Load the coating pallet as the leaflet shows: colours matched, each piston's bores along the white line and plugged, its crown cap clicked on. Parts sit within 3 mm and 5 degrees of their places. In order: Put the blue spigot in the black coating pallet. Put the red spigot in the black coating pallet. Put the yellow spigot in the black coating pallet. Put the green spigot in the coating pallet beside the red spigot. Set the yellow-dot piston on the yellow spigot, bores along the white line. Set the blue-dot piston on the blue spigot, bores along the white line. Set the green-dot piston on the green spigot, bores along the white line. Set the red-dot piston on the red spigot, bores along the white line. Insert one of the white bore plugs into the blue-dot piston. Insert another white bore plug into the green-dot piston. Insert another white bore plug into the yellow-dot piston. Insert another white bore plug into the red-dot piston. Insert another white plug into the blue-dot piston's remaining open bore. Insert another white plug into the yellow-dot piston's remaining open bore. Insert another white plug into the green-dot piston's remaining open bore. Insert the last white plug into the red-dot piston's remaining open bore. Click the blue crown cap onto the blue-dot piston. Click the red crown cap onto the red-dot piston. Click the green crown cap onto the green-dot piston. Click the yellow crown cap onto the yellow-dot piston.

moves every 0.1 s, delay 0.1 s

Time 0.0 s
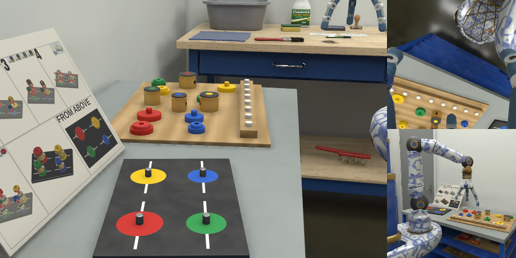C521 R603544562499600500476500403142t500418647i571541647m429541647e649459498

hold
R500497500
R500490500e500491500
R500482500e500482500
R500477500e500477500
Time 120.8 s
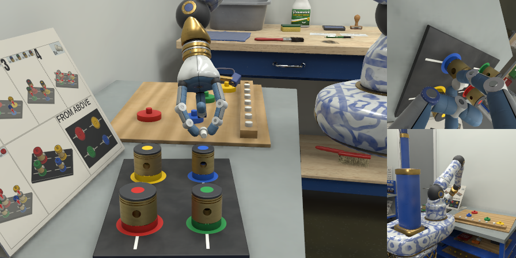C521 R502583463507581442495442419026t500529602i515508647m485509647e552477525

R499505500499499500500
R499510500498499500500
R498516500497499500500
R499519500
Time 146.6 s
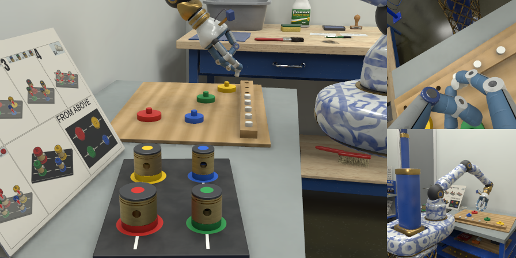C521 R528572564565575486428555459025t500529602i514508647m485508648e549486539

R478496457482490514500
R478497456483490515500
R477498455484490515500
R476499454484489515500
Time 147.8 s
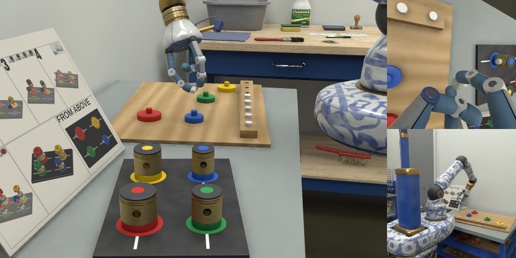C521 R498571506527586457453473416025t500529602i514508647m485508648e553478532

R476506451490491517500
R475507452491491517500
R475509452491490517500
R475511452492490517500
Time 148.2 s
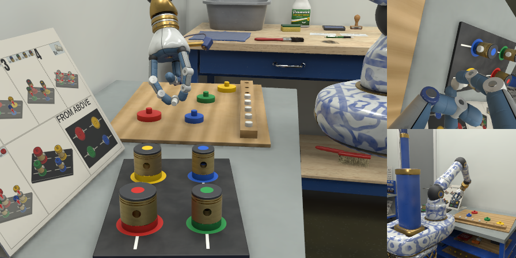C521 R487574486514585449474454415025t500529602i514508647m485508648e550480528

R477513455493492516500
R480515460494493515500
R485518471495495512500
R491517483497497508500
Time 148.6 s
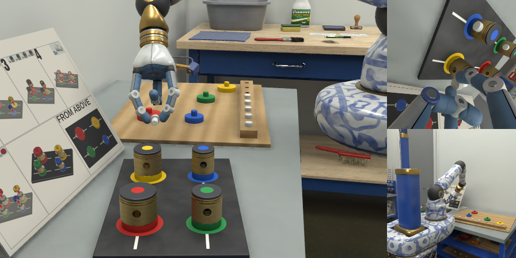C521 R478579468503582443495443418025t500529602i514508647m485508648e544487525

R495511492498499504500
hold
R500501500
R501500501500500501500
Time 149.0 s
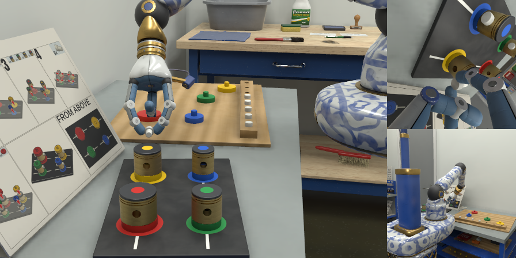C521 R476583465500581441500441419025t500529602i514508647m485508648e542490525

R500500500
R500500500
R500501500
R500505500500501500500
R501510499499502499500
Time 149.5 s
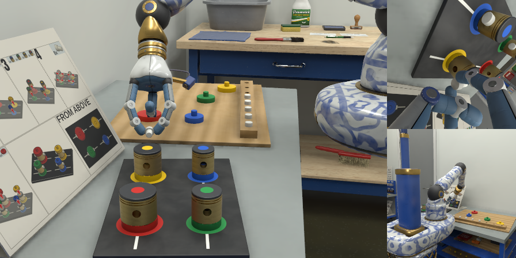C521 R476583465500581441500441419025t500529602i514508647m485508648e542490525

R501516498
R500519499
R500517500
R500513500
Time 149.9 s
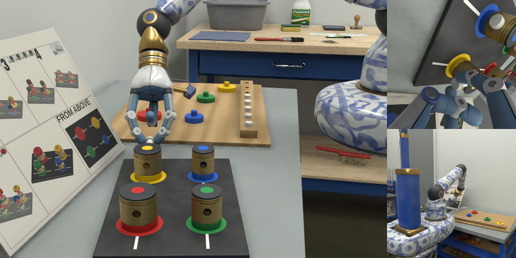C521 R476589464499580440498440420025t500529602i514508647m485508648e540494526

R501507500
hold
R500500500
hold
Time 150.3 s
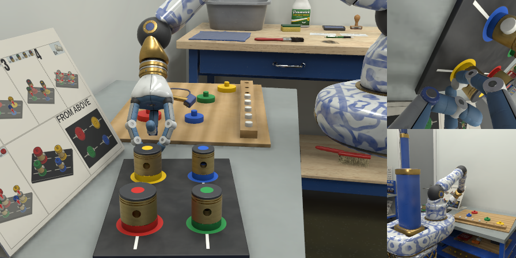C521 R476593464499580440498440420025t500529602i514508647m485508648e539496526

hold
R500500498500501500500
R500500497
R500500496
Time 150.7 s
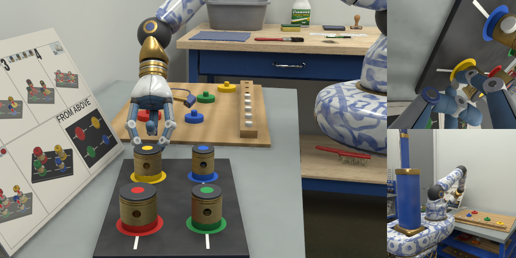C521 R476593464499580440498440420025t500529602i514508647m485508648e539496526

R500499495
R500499495
R500500495
R500500495
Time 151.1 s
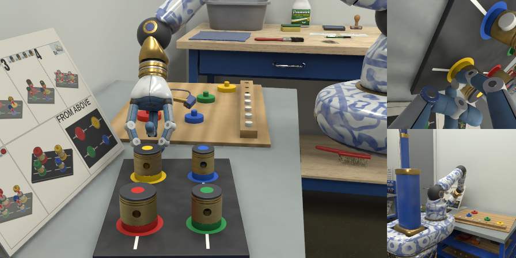C521 R476593462499580441498441420025t500529602i514508647m485508648e539496525

R500500495
R500499496
R500500496
R500500497500500501500
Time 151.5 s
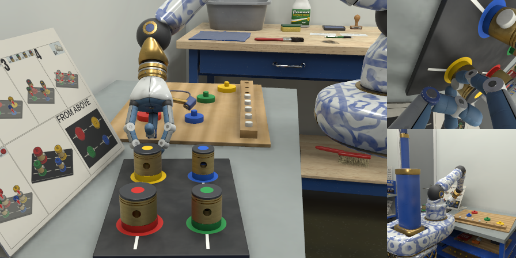C521 R476593460499580441498441420025t500529602i514508647m485508648e538496524

hold
hold
hold
Ri504502500m498501500
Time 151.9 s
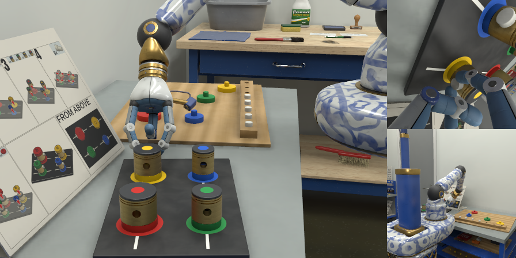C521 R476593459498580441498441420025t500529602i514508647m485508648e538496523

Rm496502500
Rm496503500
Ri503502500
Ri501501500m500501500
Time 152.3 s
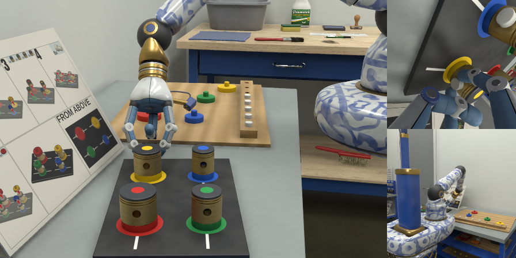C521 R476593459498580441498440420031t500529602i517509647m481510648e538496523

Rm501500499
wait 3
R500489500
R500477501500501499500
R501465502502503495500
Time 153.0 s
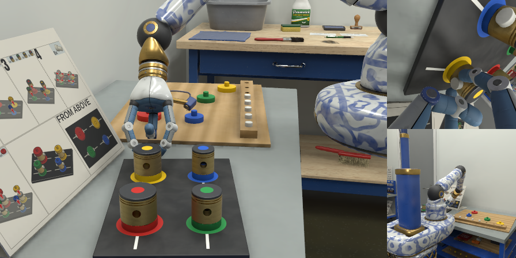C521 R476592459498580441498440420031t500529602i518510647m482510647e539495523

R503458505504506489500
R507459513506509484500
R512464523508511480500
R517473531509512478500
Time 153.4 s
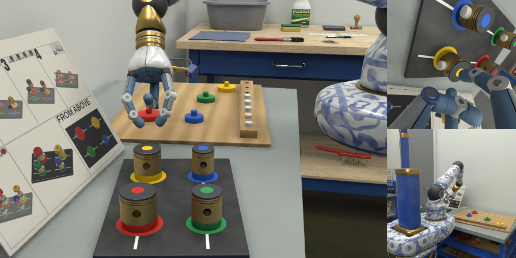C521 R478576462504583444484446418031t500529602i518510647m482510647e543486520

R520481536510513477500
R521488539511513478500
R523492541512513479500
R524495542512512481500
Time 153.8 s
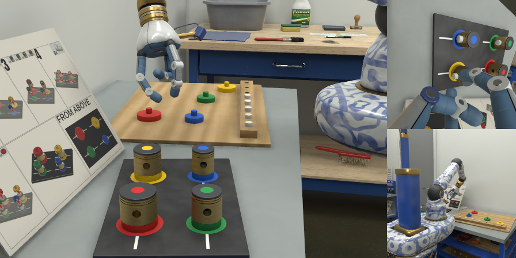C521 R486567476521586454454466418031t500529602i518510647m482510647e547482519

R524497543513512481500
R525499544513511481500
R525500544513511482500
R525502545514511483500
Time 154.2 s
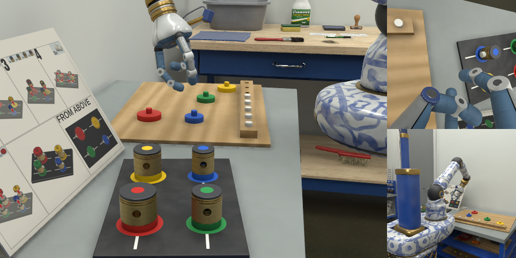C521 R496566494536586463435495424031t500529602i518510647m482510647e548480521

R525503545515511484500
R526504545515510484500
R526504545515510485500e498503502
R526505546515510486500
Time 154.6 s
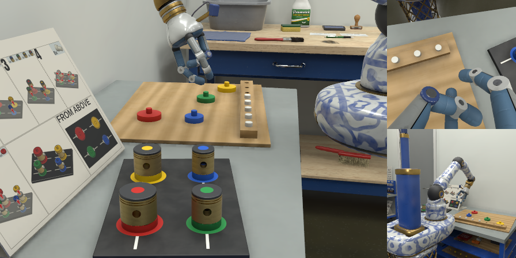C521 R507567513550582473426524438031t500529602i518510647m482510647e549480524

R527506546516509486500
R527508547516509486500
R526510546516508487500
R526512546517508488500
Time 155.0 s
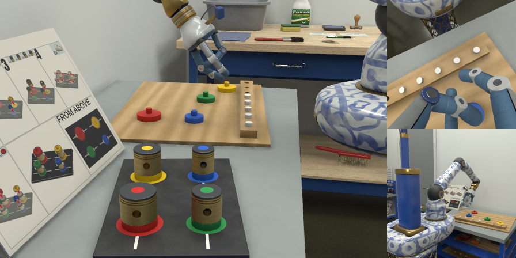C521 R518569532562576482425550457031t500529602i518510647m482510647e548481526

R527513546517507488500
R527516546517507488500
R526519545516507489500
R523523540515506491500
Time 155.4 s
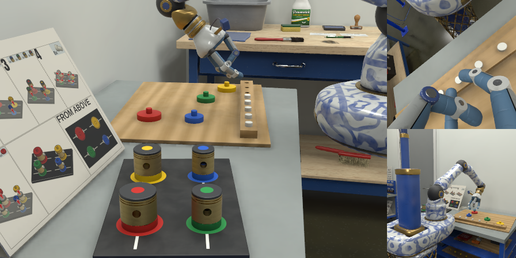C521 R530575551573568491432570479031t500529602i518510647m482510647e545487529

R519526533514504492500
R512526522511503494500
R507523512507502496500
R503514505504501498500
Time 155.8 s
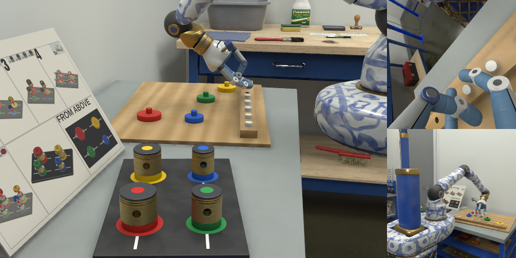C521 R537585565580560497440580498031t500529602i518510647m482510647e541496533

R501505502
hold
hold
R500500500
